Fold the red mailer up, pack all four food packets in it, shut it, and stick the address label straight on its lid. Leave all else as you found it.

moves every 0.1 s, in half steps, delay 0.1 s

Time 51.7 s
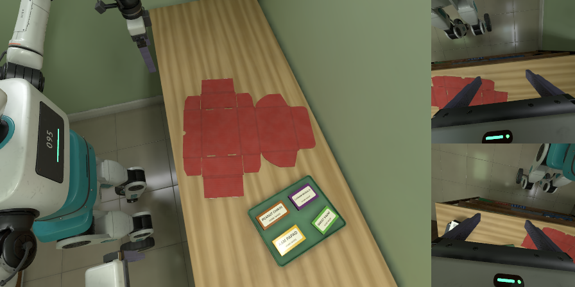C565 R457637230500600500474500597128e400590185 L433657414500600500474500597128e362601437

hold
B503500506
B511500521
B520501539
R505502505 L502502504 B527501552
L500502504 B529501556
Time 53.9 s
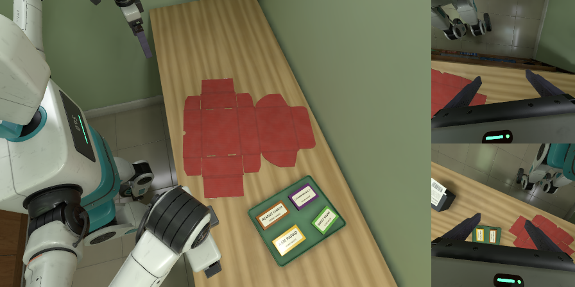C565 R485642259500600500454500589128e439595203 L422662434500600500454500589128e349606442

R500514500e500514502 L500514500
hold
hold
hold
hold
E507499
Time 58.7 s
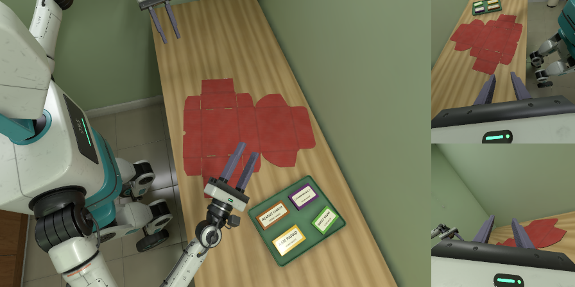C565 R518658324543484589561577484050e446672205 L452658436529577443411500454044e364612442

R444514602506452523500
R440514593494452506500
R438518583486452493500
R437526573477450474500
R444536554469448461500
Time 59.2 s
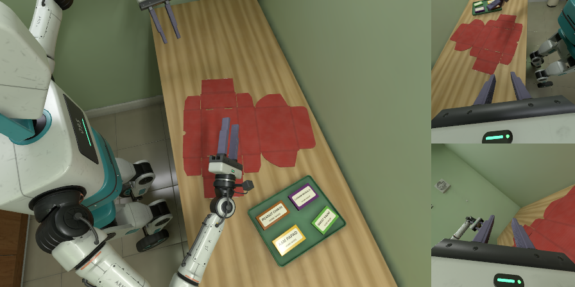C565 R503662349503488599553584508050e465664219 L452658436529577443411500454044e364612442

R464542526464452452500
R486540497465456446500
R509534471467460442500
R528526447467462442500
R546514422470464441500
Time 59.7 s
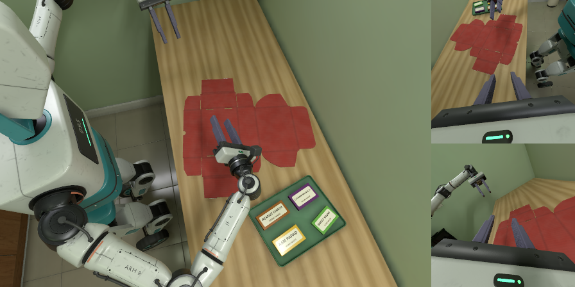C565 R498672350466528590583554515050e477651230 L452658436529577443411500454044e364612442

R558500404472464442500
R563482389474466446500
R564466382477468449500
R559454380480472456500
R546450387485476465500
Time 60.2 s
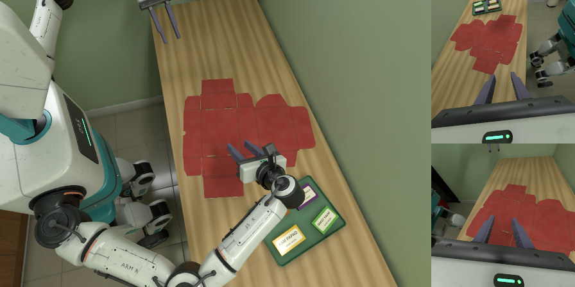C565 R514668322466566567593514534050e479638232 L452658436529577443411500454044e364612442

R533452402490480472500
R523460426492484480500
R511478463
R500494491499496497500
hold
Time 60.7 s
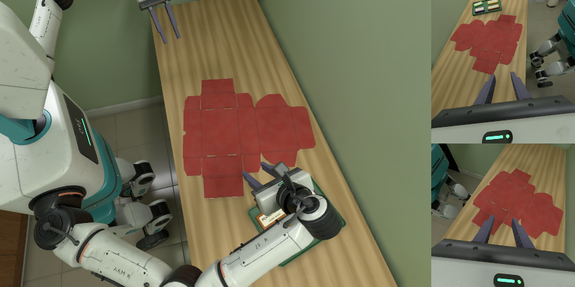C565 R521658302471576557589500545050e478632231 L452658436530577443411500454044e364612442

hold
R495546504493516492460 L537514486508504493460
R489592508485532481460e461524423 L577526470516508486460
R487614507484538478460e454520419 L596532460520510483460
R494616511485540476500e464518440 L597532461521510482464
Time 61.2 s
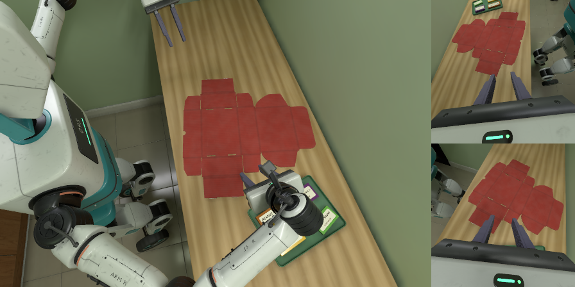C565 R520671303486583554595494532050e472635219 L463662432532579448410509458025e372612441

R507618513484540475460 L598536464522510480500
R521612511483538477480 L599536462522508480500
R519574508490526485500 L600534460522508480500e560500477
R507528504 L600534460522510480500e565502471
R501504498501502498500 L599534462522510480500e567510467
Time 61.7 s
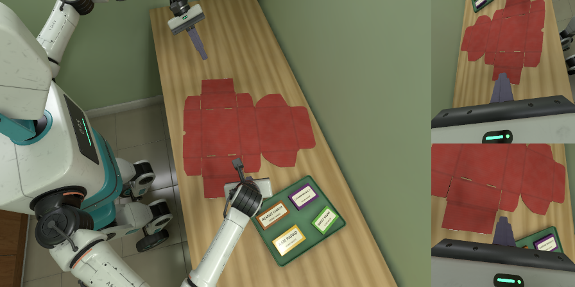C565 R523696306517589543598480504000e469639215 L489671421542582460410532471000e389613434

L598536464522510480500e569518464
L595546466522510480500
L586560471522508480500
L567578481522508480500
L546592490522508480500
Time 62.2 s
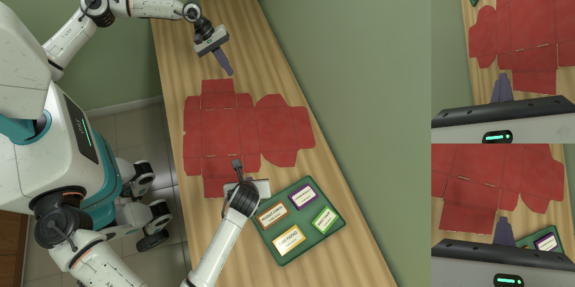C565 R523697306517589543598479504000e469639215 L513685411553580472415552489000e404621425

L526568498514506487500
L509528500506502494500
hold
L499500502
L500502500
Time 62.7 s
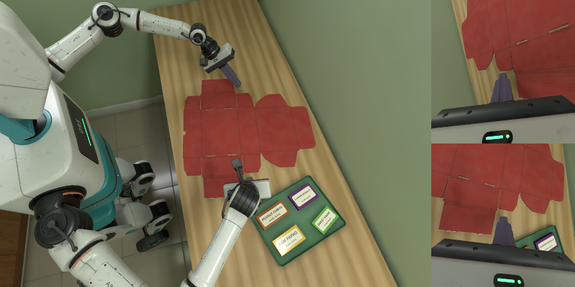C565 R522697306517588543598479504000e469639215 L518696410558578476419559496000e406626425

R500520500 L500522500
R498542499 L499544502502502501500
R496542500 L497542501
R493524501 L496524500500500500500
R488508498 L487508500
